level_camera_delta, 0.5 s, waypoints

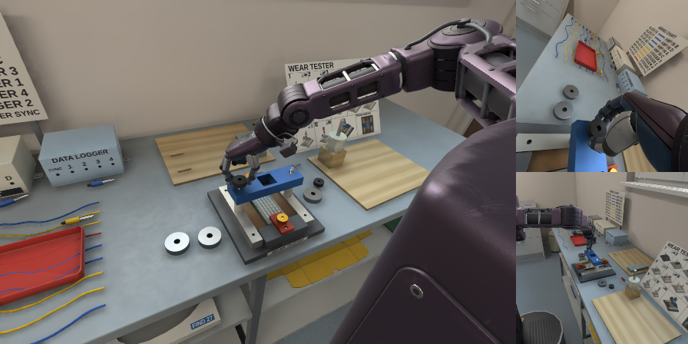R -13 374 455, 0 100 0, -100 0 9, 24, tips 13 21 104, 20 58 105, 5 57 105, -8 34 50, -18 33 45. Base. Camera 514, 4 61 79, 100 -7 0

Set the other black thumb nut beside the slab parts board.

R484488510500499500485t502520494i498488497m500490496r500501499l500501499
